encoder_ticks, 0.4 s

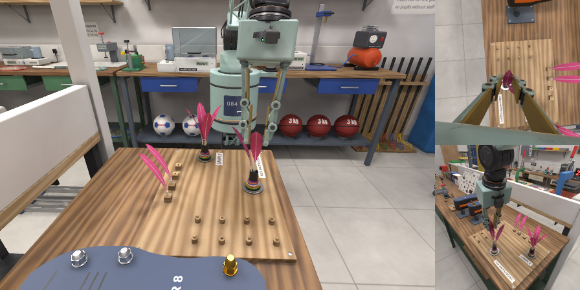R joints -2 38 102 -8 27 22, 883 10 182, 23 -6 -97, -23 -97 0, 32. Torso joints 167. Camera 1383 -77 411, -89 -1 -46, -2 100 0
2024,2485,3207,1953,2350,2302,32,167

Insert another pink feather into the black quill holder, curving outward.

2024,2489,3204,1954,2350,2301,31,167
